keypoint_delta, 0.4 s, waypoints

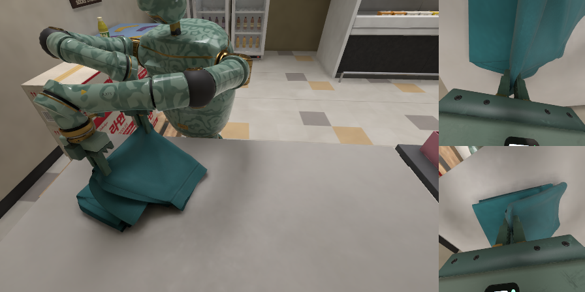R -259 424 594, 8 100 -4, 94 -9 -34, 8. L -325 424 404, 7 100 -3, 94 -8 -33, 10. Base. Camera 1387, -1 65 76, 100 2 0

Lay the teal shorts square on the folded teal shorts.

R454532516516499495507497498 L454532517506497496517499492 B500500500
